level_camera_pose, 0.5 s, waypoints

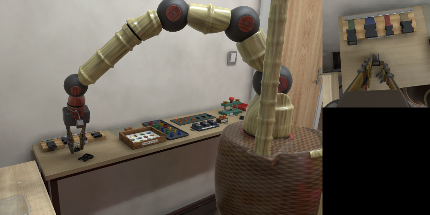R -342 440 981, -15 95 27, 88 1 47, 26. Base. Camera 487, 0 27 96, 100 -1 0
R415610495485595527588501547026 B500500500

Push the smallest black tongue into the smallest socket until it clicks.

R422610512483595526584500554001
